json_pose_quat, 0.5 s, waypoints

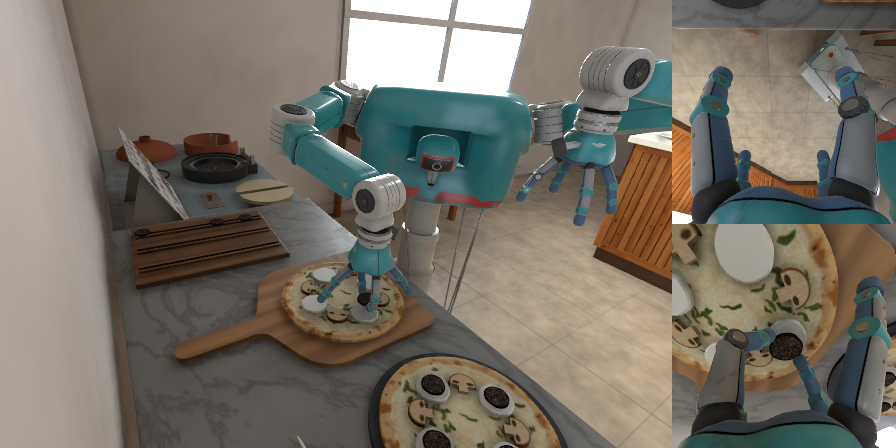R 535 -103 922, 0 0 -100, 89 45 0, 32, tips 0 -22 123, 88 0 115, 0 24 124, -89 0 114. L 435 216 1137, 0 0 -100, 0 -100 0, 126, tips 0 73 123, 73 0 123, 0 -73 123, -73 0 123. Base. Camera 1115 -53 1375, -87 -18 -46, -23 97 6
{"right": {"position": [0.535, -0.103, 0.922], "rotation": [0.001, 0.526, 0.851, -0.001], "gripper": 0.032, "thumb": [0.000, -0.022, 0.123], "index": [0.088, 0.000, 0.115], "middle": [0.000, 0.024, 0.124], "ring": [-0.089, 0.000, 0.114]}, "left": {"position": [0.435, 0.216, 1.137], "rotation": [0.000, 1.000, 0.000, -0.001], "gripper": 0.126, "thumb": [0.000, 0.073, 0.123], "index": [0.073, 0.000, 0.123], "middle": [0.000, -0.073, 0.123], "ring": [-0.073, 0.000, 0.123]}, "base": [0.000, 0.000, 0.000]}

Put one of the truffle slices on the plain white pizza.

{"right": {"position": [0.540, -0.104, 0.904], "gripper": 0.018, "thumb": [0.000, -0.019, 0.122], "middle": [0.000, 0.017, 0.122], "ring": [-0.088, 0.000, 0.115]}, "left": {"rotation": [0.000, 1.000, 0.000, 0.000]}}
